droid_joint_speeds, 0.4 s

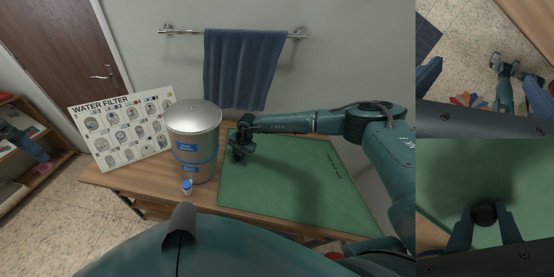R joints 82 38 -110 85 -95 65 100, 496 -213 29, 1 0 -100, -77 -64 -1, 31. L joints 95 84 -75 116 -81 108 -137, 351 398 304, 1 0 -100, 18 -98 0, 110. Torso joints 432. Base. Head -8 45. Camera 110 -11 563, 70 -10 -70, -14 -99 0

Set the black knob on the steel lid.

[0.06, 0.03, 0.02, 0.07, 0.02, 0.05, 0.00, 1.00, 0.00, 0.00, 0.00, 0.00, 0.00, 0.00, 0.00, 0.00, 0.000, 0.000, 0.000, 0.000, 0.00, 0.00]
